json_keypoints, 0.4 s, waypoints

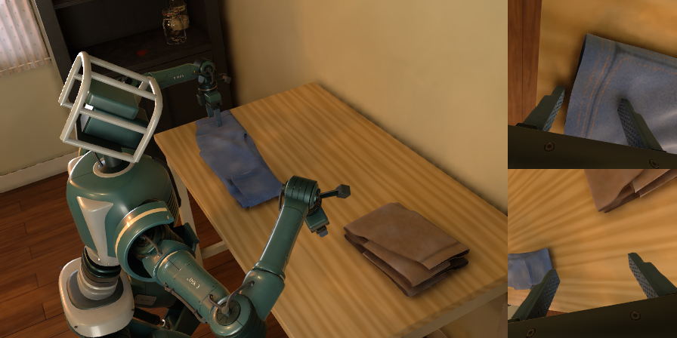R 422 -266 967, 37 46 -81, 0 -87 -50, 90. L 473 549 818, 1 -9 -100, 0 -100 9, 70. Base. Camera -60 -1142 1834, 30 76 -58, 90 -43 -10
{"right": {"points": [377.7, -321.0, 1063.5, 422.3, -217.9, 994.2, 422.2, -313.6, 939.4]}, "left": {"points": [472.0, 559.9, 937.6, 473.6, 503.9, 822.3, 473.2, 593.7, 813.9]}, "base": [0.0, 0.0, 0.000]}

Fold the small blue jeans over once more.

{"right": {"points": [377.6, -321.0, 1063.6, 422.4, -218.0, 994.1, 422.3, -313.8, 939.5]}, "left": {"points": [472.5, 559.1, 931.7, 474.1, 503.1, 816.4, 473.7, 592.9, 808.1]}, "base": [0.0, -0.1, 0.000]}
